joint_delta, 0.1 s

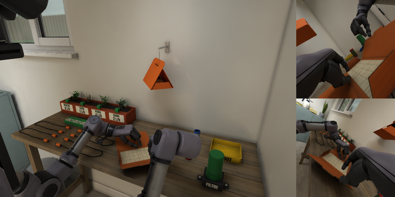R joints 29 -6 119 41 -106 -24, 531 -97 87, 13 31 -94, 56 76 32, 9, tips 13 27 125, 22 59 125, 5 44 74, -11 40 66, -27 37 59. L joints 32 -1 89 65 -77 -54, 632 48 24, 27 -59 -76, -30 70 -65, 4, tips 14 -33 124, 22 -59 125, 5 -44 75, -11 -40 66, -27 -37 59. Torso joints 493. Base. Camera 34 -374 549, 80 48 -36, 51 -86 -2

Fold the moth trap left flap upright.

R469526520539535501491t503521494i500500500m500500500r500500500l500500500 L491499500499499498521t503521503i500500500m500500500r500500500l500500500 T499 B500500500
